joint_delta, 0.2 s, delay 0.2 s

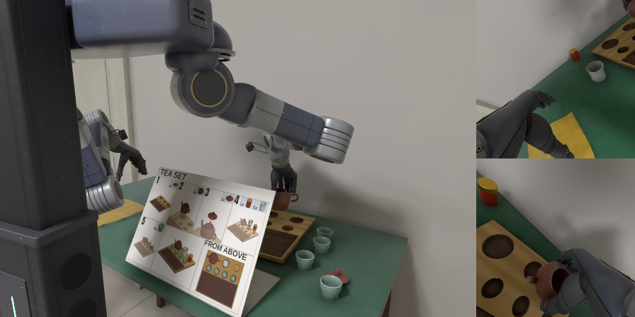R joints 45 68 -95 78 50 -61 46, 574 -228 97, -17 1 -98, 98 -7 -17, 75, tips 16 4 125, 21 94 126, 4 94 125, -13 88 122, -28 90 109. L joints -33 20 69 117 9 -99 -45, 422 289 156, 0 0 -100, -98 17 0, 96, tips 15 12 123, 21 -106 124, 4 -106 125, -13 -107 122, -28 -104 102. Torso joints 631. Base. Camera -430 -507 470, 90 39 -22, 40 -92 0

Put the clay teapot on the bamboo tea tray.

R312481549428410381772485t500527498i499484501m501490500r500496500l500500500 L500499501500501500500500 B500500500
